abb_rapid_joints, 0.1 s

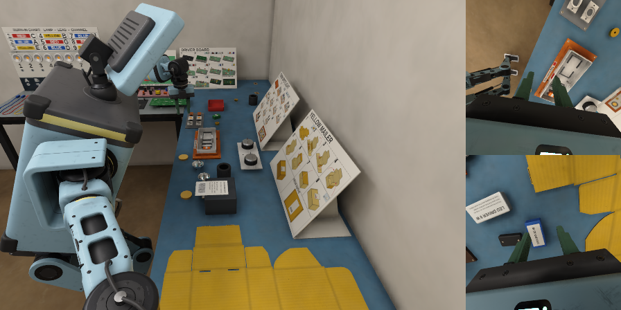R joints 111 81 -90 48 -88 86 -17, 382 -769 67, -2 0 -100, 27 96 -1, 52. L joints 119 83 -80 124 -83 100 -49, 383 401 167, 1 0 -100, 100 -1 1, 38. Torso joints 404. Base. Camera 226 -803 700, 27 79 -55, 95 -32 1
T_ROB_R: MoveAbsJ [111.3,81.0,-89.9,47.9,-87.6,86.2,-17.4], vmax, fine, tool0;
T_ROB_R: g_MoveTo 52.2;
T_ROB_L: MoveAbsJ [119.5,82.7,-79.6,123.5,-82.9,100.2,-49.1], vmax, fine, tool0;
T_ROB_L: g_MoveTo 37.8;
Set_torso [404.3];
Set_base [0.0,0.0,0.0];

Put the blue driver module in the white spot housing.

T_ROB_R: MoveAbsJ [108.6,80.4,-90.4,47.4,-85.8,83.4,-17.6], vmax, fine, tool0;
Set_base [-0.1,0.1,0.0];
